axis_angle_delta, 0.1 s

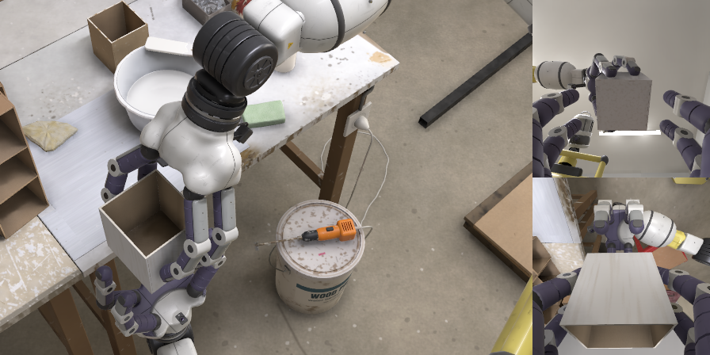R 657 193 1071, 10 44 -89, -98 22 0, 107, tips 30 -69 234, 29 64 235, -29 64 234, -29 -68 235. L 660 193 992, 0 0 100, 23 97 0, 148, tips 29 86 235, 29 -87 235, -29 -87 235, -29 87 234. Camera 245 598 2086, 27 -49 -83, -82 -57 6

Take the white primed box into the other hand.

right position: 0.0 0.0 0.1; rotation: -0.05 -0.81 -0.59 0.1; gripper: 9.3; thumb: 0.0 1.3 -0.1; index: 0.0 -2.2 -0.3; middle: 0.0 -2.2 -0.3; ring: 0.0 2.3 -0.2
left position: 0.1 -0.1 3.4; rotation: 0.92 0.37 0.14 0.1; gripper: 13.2; thumb: 0.0 -1.1 0.0; index: 0.0 0.9 0.0; middle: 0.0 1.0 0.0; ring: 0.0 -1.1 0.0
